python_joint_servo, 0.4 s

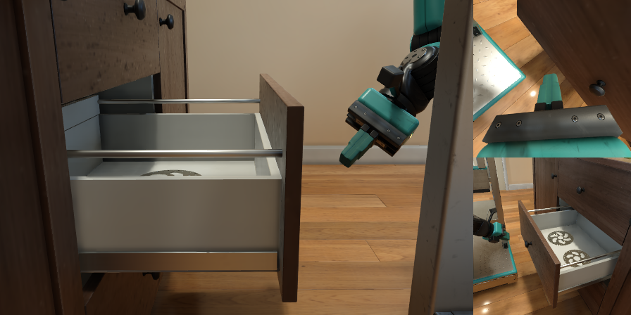R joints -36 68 130 -53 -21 39, 367 246 95, -31 69 -65, 48 70 52, 0. Torso joints 340. Camera -255 419 259, 97 0 -26, 0 -100 0
arm.servo_j([-0.626, 1.193, 2.272, -0.920, -0.363, 0.689])
arm.gripper.move(0.000)
torso.move(0.340)

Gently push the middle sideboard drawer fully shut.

arm.servo_j([-0.746, 1.058, 2.181, -0.611, -0.310, 0.832])
